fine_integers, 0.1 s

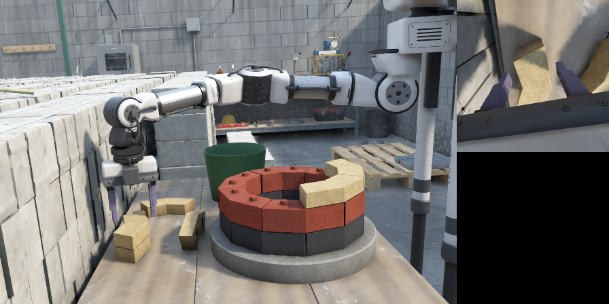R 833 337 69, 0 0 -100, -89 -46 0, 72. Base. Camera 455 1151 389, 19 -96 -22, -98 -18 -5
83288,33718,6941,-26838,16278,35,7185,0,0,0

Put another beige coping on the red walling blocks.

83264,33621,5141,-26837,16278,18,3685,0,1,-1
